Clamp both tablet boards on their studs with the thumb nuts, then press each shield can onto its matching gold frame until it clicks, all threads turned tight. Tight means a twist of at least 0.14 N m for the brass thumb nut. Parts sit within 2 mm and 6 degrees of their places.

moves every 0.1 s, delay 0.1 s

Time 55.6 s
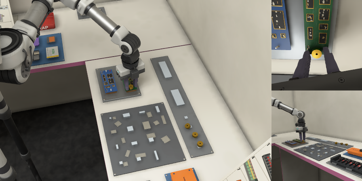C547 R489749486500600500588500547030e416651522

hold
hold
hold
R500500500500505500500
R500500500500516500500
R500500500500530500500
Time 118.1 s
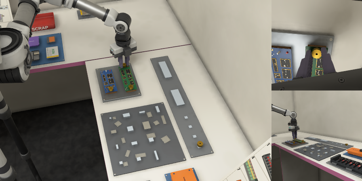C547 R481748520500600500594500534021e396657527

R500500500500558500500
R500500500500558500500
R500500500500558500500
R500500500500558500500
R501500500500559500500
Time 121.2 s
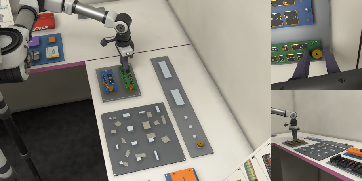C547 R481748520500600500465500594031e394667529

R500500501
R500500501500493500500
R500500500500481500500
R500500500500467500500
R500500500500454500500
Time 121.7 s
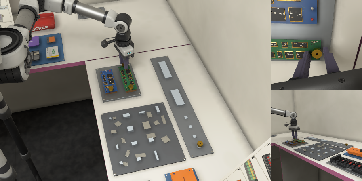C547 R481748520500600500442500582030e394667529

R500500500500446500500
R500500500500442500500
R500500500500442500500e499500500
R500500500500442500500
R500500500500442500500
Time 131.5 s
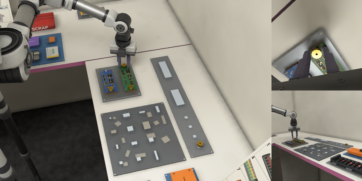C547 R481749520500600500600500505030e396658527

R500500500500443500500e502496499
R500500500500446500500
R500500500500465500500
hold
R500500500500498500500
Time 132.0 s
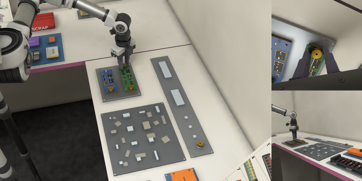C547 R481749520500600500565500576030e397656527

hold
hold
R500500500500500500471
hold
hold
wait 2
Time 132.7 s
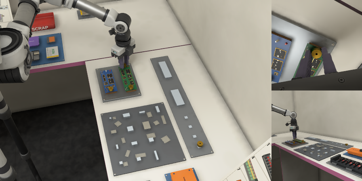C547 R481749520500600500563500577021e397656527

hold
R500500500500502500500
R500500500500513500500
R500500500500526500500
R500500500500540500500
R500500500500551500500
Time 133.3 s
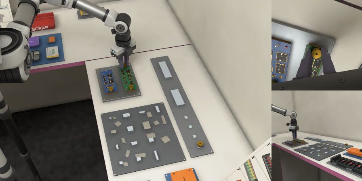C547 R481749520500600500577500564021e397657527

R500500500500557500500
R500500500500558500500
R500500500500558500500
R500500500500558500500
R500500500500558500500
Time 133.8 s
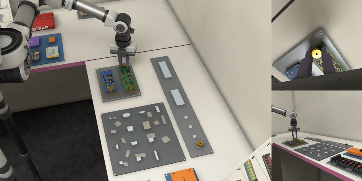C547 R481749520500600500592500462021e395660528

R500500500500558500500
R501500500500558500500
R501500500500558500500e499507501
R501500500500558500500
R501500500499558500500
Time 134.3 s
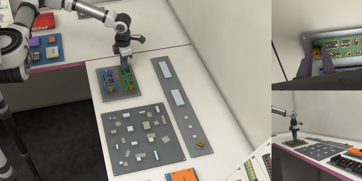C547 R481749520500600500524500403021e395662528

R501500500499558500500
R501500500500558500500
R501500500500558499500
R501500499499558499500
R501500499499558500500
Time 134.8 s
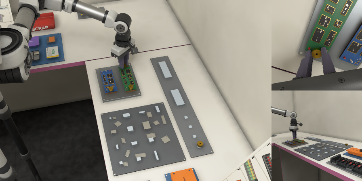C547 R481749520500600500428500431021e394664528

R501500499500558500500
R500500499500558500500
R500500499500558500500
R500500499499558500500
R500500499499558500500
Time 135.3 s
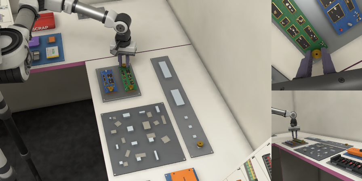C547 R481749520500600500407500537021e394666528

R500500499500558500500
R500499499500554500500
R500499499500535500500
R500499499500514500500
hold
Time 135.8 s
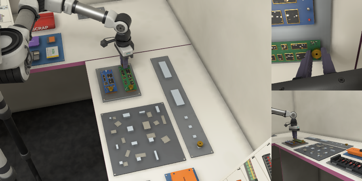C547 R481749520500600500465500594021e393667529

hold
R500499500500500500510
R500500500500500500509
hold
hold
hold
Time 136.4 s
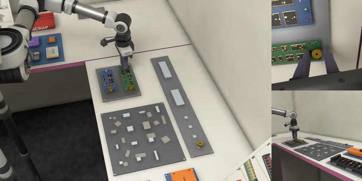C547 R481749520500600500466500594030e393667528

hold
R500500500500498500500
R500500500500487500500
R500500500500474500500
R500500500500460500500e500501500
R500500500500449500500
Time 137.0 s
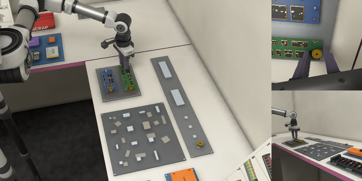C547 R481749520500600500436500577030e394667528

R500500500500443500500
R500500500500442500500
R500500500500442500500
R500500500500442500500
R500500500500442500500e500499500
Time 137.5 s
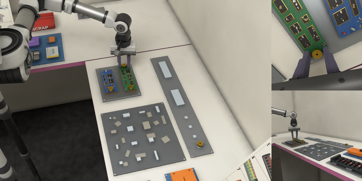C547 R481749520500600500401500484030e394665528

R499500500500442500500
R499500500500442500500
R500500500500442500500
R500500500500442500500
R500500500500442500500
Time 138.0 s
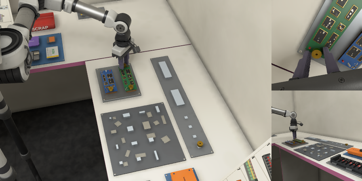C547 R481749520500600500455500411030e394664528

R500500500500442500500e501499500
R500500500500443500500
R500500500500442500500
R500500500500442500500
R500500500500442501500
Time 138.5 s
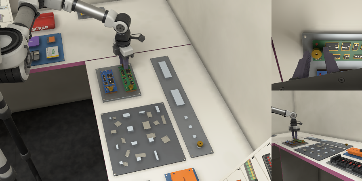C547 R481749520500600500563500422030e395662528

R500500500500442501500
R500500500500442500500
R500500500501442500500
R500500500501442500500
R500500500500442500500e502496499
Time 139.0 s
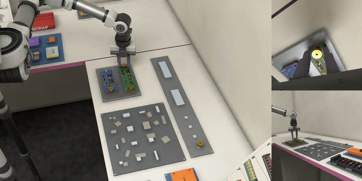C547 R481749520500600500600500505030e396659527

R500500500500442500500
R500499500500446500500
R500499500500466500500
R500500500500487500500
hold
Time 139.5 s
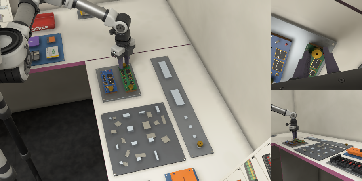C547 R481749520500600500564500577030e397656527

hold
R500500500500500500471
hold
hold
hold
R500500500500502500500
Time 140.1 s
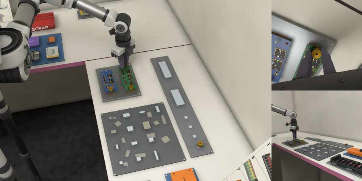C547 R481749520500600500564500577021e397656527

R500500500500511500500
R500500500500523500500
R500500500500537500500
R500500500500548500500
R500500500500553500500
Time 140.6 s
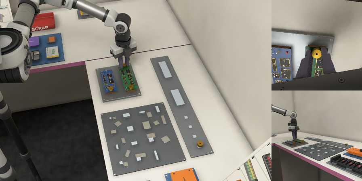C547 R481749520500600500593500537021e396658527

R500500500500554500500
R500500500500554500500e496510502
R500500500500555500500
R500500500500555500500
R500500500500554500500
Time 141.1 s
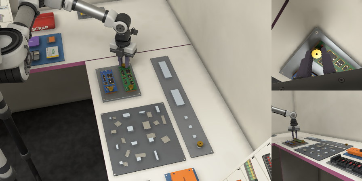C547 R481749520500600500588500452021e395661528

R500500500500554500500
R501500500500555500500
R501500500500555500500
R501500500500554500500
R501500500500554500500
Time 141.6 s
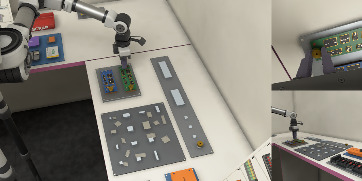C547 R481749520500600500509500400021e394663528

R501500500500555500500
R501500500500555500500
R501500500499554500500
R501500499499554500500
R501500499500554500500
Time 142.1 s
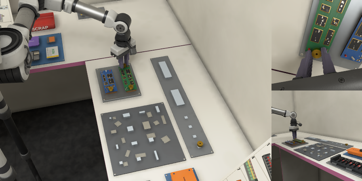C547 R481749520500600500422500437021e394664528

R501500499500555500500
R500500499500555500500
R500500499499555500500
R500500499499554500500
R500500499500554500500
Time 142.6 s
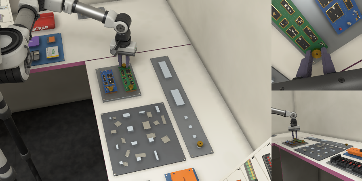C547 R481749520500600500405500530021e394666528

R500500499500551500500
R500500499500534500500e499504500
hold
hold
R501500500499501500500
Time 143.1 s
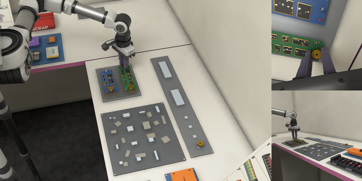C547 R481749520500600500436500577021e393667528

hold
hold
R501500500500518499500
R501500500500532499500
R500500500500526500500
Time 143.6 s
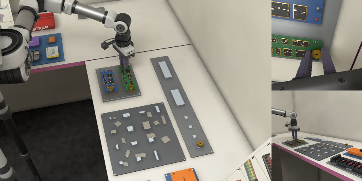C547 R481749520500600500456500590021e393668529

hold
R500500500500502500500
hold
R500500500500500500513
hold
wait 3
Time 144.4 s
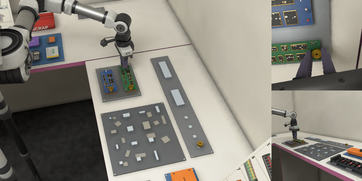C547 R481749520500600500464500593023e393668529

hold
R500499500
R500491500
R502483497500499500500
R510486485500491500500
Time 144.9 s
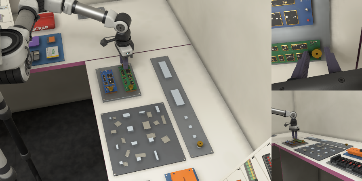C547 R481748520500600500464500593034e393667528

R521494470500482500500
R528500460500477500500
R531501456500475500500
R531500455500473500500
R532500455500473500500
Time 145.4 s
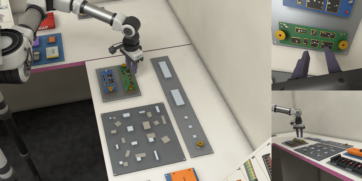C547 R493744503500600500434500575034e410664526

R532500455500473500500
R532500455500473500500
R531500455500473500500
R531500455500473499500e542507482
R532500455500473499500e542507479
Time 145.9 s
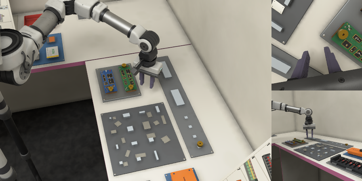C547 R508744481499600500408499540034e429665520

R532500455500473499500e542502475
R531501455500473500500e541502472
R531500455500473500500
R532500455500473499500
R532500455500473499500
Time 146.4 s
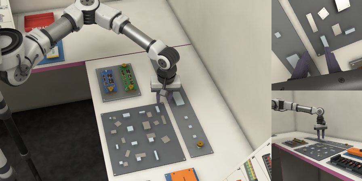C547 R524744458499600500400499492034e451667507

R532500455500473499500
R532500455500473499500
R532500455500473499500
R531500455500474500500
R531500455500474500500
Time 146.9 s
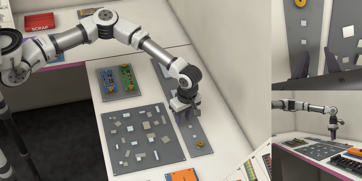C547 R541744434500600500416500445034e469669486

R530501458500475499500
R523505468500480499500
R515508479500487499500
R508506491500494499500
R503502497
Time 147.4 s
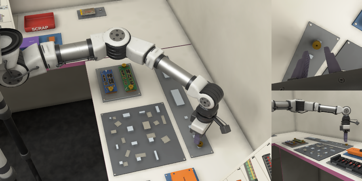C547 R554746415499600500443499418034e479673464

hold
hold
R500507501
R500513500
R500515500
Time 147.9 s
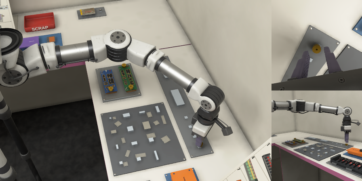C547 R554748414500600500444500417034e479675463

R500512500
R500507500
hold
hold
hold
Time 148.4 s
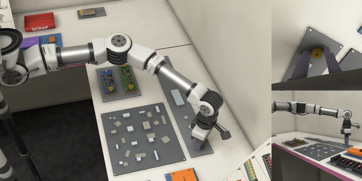C547 R555752414500600500444500417034e479677462

R500500500500500500466
hold
hold
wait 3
R500497500
R500492500
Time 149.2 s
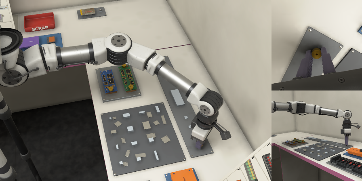C547 R555752414500600500444500417021e479677462

R497484503500497500500
R491475509500492500500
R482475519500484500500
R472485531500475500500
R464496538500468501500
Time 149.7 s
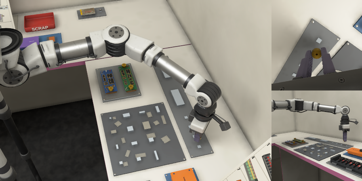C547 R549743420501600500458500409021e475669475

R462501540500465501500
R462501539500465501500
R461500540500465501500
R461500540500466501500
R462501540500466501500
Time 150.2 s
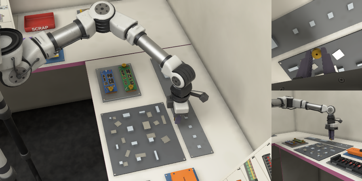C547 R530742440501600500519500402021e459661498

R462501539499465501500
R462500540500465500500
R462500540500466500500
R462500539500466501500
R462500539500466501500
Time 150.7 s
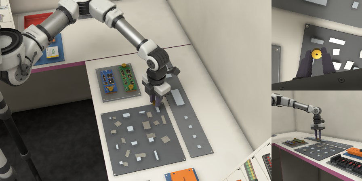C547 R512743459501600500568500427021e443655511

R463500539500465501500e455490521
R463500539500465500500
R462500540500466500500
R462500540500466501500
R462500539500466501500e449504514
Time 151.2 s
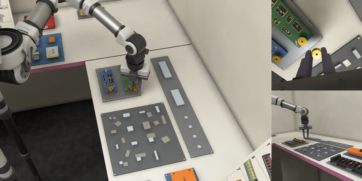C547 R492743480501600500598499481021e419649521

R463500539500466501500e449508512
R463500539500466500500e450501506
R463500539500466500500
R463500538500467500500
R468500533500471501500
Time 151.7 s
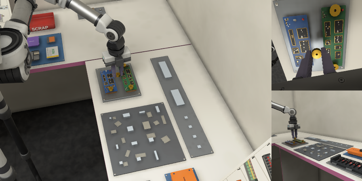C547 R471743502501600500588500547021e388648524

R476500525500478501500
R486500516500487501500
R494500507501495500500
R499500502501499500500
hold
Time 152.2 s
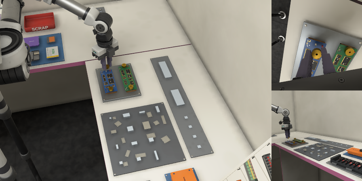C547 R462743512500600500572500570021e380646523

hold
R497505502
R495509505
R496509504
R499507501
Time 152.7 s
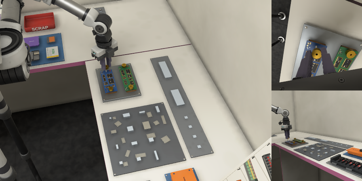C547 R461745513500600500572500570021e379648524

R500506500
R500506500
R500506500
R500506500
hold
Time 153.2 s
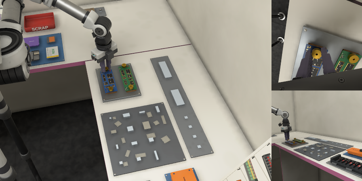C547 R461748513500600500572500569021e380649524

hold
R500501500500511500500
R500501500500525500500
R500501500500540500500
R500501500500551499500
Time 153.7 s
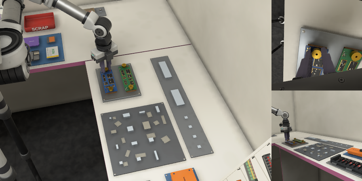C547 R461748513500600500586500551021e380650524

R500501500500557499500
R500501500500558500500
R500501500500558500500
R500501500500558500500e496509502
R500501500500558500500
